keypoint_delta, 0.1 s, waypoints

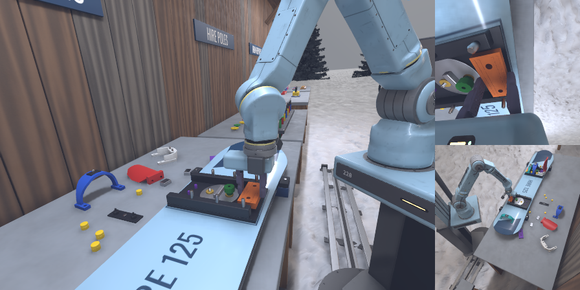R 78 249 431, -1 100 -1, 92 0 -39, 38. Base. Camera 325, -2 30 95, 100 7 0

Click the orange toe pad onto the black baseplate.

R500510500509500496491500504 B500500499
